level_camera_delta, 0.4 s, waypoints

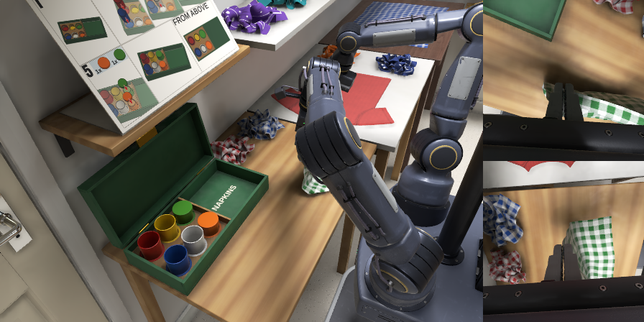R 227 622 1030, -20 97 12, 85 23 -48, 2. L 115 622 831, -21 97 12, 25 -6 97, 3. Base. Camera 802, -5 64 77, 100 8 0

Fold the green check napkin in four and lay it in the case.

R465546521499500499503 L465546520499500498503 B500500500
